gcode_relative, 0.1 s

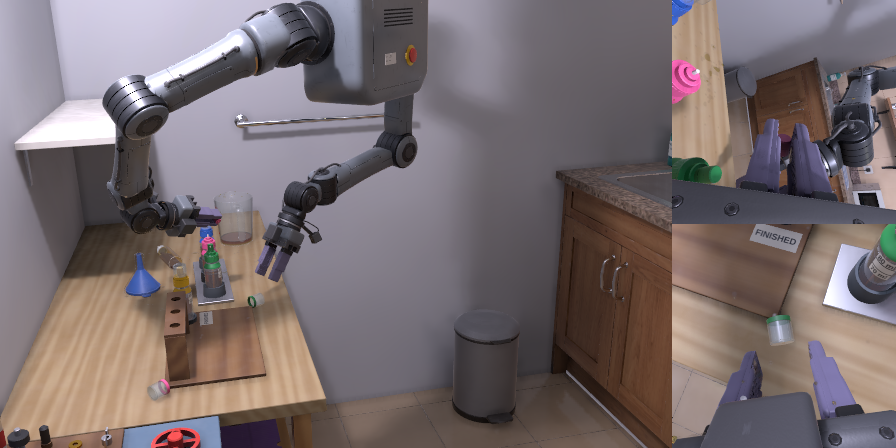R 182 183 74, 15 54 -83, 96 -27 0, 46. L 322 211 207, -18 -95 -27, -57 -12 82, 13. Base. Camera -843 1400 717, 53 -79 -31, -84 -55 -3

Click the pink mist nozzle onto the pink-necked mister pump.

T2 G91 G1 X11.6 Y-6.3 Z-2.3 A-4.0 B-8.8 C-1.5 S0.0
